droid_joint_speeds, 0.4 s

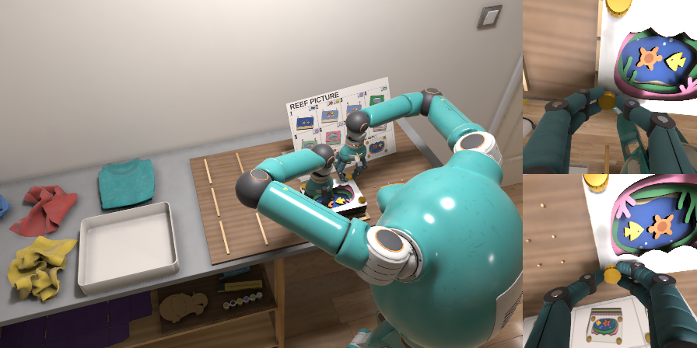R joints 74 58 -57 122 84 -96 23, 380 -155 99, -2 1 -100, 58 81 0, 15, tips 0 -15 145, 12 16 146, -12 17 146. L joints 108 44 -93 116 -85 71 -25, 366 40 99, 0 0 -100, -45 -89 0, 14, tips 0 15 145, 12 -16 146, -12 -18 146. Torso joints 469. Base. Camera -181 785 1174, 52 -48 -71, -70 -71 -4

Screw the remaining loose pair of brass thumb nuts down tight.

[-0.02, -0.01, 0.03, 0.02, -0.01, -0.02, 1.80, 1.00, 0.000, 0.000, 0.000, 0.000, 0.000, 0.000, 0.000, 0.000, 0.000, -0.05, 0.01, 0.05, 0.04, -0.04, 0.04, -1.78, 1.00, 0.000, 0.000, 0.000, 0.000, 0.000, 0.000, 0.000, 0.000, 0.000, 0.000, 0.000, 0.000, 0.000]
